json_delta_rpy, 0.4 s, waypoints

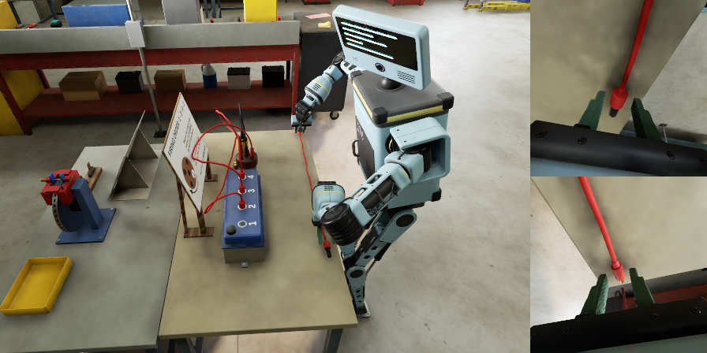R 263 -568 30, 0 -42 -91, 100 0 0, 34. L 257 246 30, -1 43 -90, -100 -1 1, 41. Base. Camera 524 1100 1083, -3 -77 -64, -100 5 -1

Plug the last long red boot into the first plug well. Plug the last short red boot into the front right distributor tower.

{"right": {"position": {"x": -0.4, "y": -3.4, "z": -13.6}, "rotation": {"roll": 0.1, "pitch": -0.1, "yaw": -0.1}}, "left": {"position": {"x": -1.0, "y": 2.8, "z": -13.8}, "rotation": {"roll": -0.1, "pitch": -0.1, "yaw": -0.1}}}
